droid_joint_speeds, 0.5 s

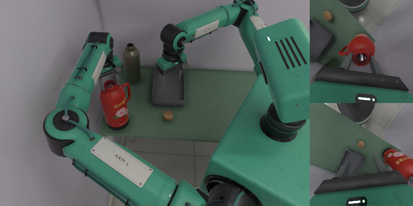R joints 100 51 -88 124 -79 94 -85, 459 -198 275, 0 1 -100, 36 93 1, 72. L joints 100 6 -96 69 102 -89 36, 659 -45 262, 0 0 -100, 43 90 -1, 53. Torso joints 647. Base. Camera 113 408 957, 37 -53 -77, -82 -57 -1

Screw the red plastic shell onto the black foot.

[0.01, 0.00, 0.00, 0.00, 0.01, 0.01, 0.00, 0.34, -0.04, 0.00, 0.08, 0.00, -0.07, -0.06, -2.08, 0.63, -0.005, 0.000, 0.000, 0.000]
